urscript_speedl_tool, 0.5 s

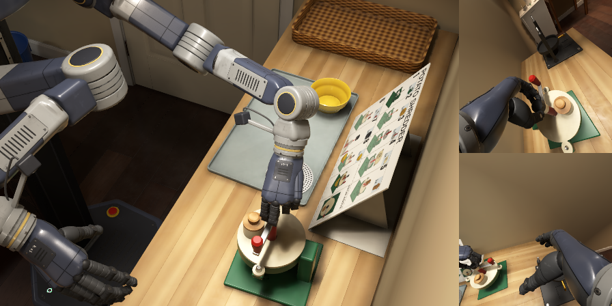R -209 777 433, 56 74 37, 55 0 -84, 96, tips 15 -12 123, 21 106 124, 4 106 125, -13 107 122, -28 104 102. L 63 961 639, 0 100 0, 25 0 97, 22, tips 16 -28 124, 24 -65 126, 6 -65 125, -10 -43 56, -22 -41 51. Base. Camera 1997, -2 77 64, 100 3 0

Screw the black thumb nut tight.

speedl(in_tool([0.000, 0.000, 0.000, 0.00, 0.00, 0.00]), a=5) # right
rq_move(0) # right
set_thumb([0.000, 0.000, 0.000]) # right
set_index([0.000, 0.000, 0.000]) # right
set_middle([0.000, 0.000, 0.000]) # right
set_ring([0.000, 0.000, 0.000]) # right
set_little([0.000, 0.000, 0.000]) # right
speedl(in_tool([-0.001, 0.000, 0.000, 0.01, 0.00, -0.82]), a=5) # left
rq_move(177) # left
set_thumb([-0.001, 0.051, 0.013]) # left
set_index([0.003, -0.035, 0.008]) # left
set_middle([0.000, -0.025, 0.006]) # left
set_ring([0.000, 0.000, 0.000]) # left
set_little([0.000, 0.000, 0.000]) # left
set_base([0.000, 0.000, 0.000])
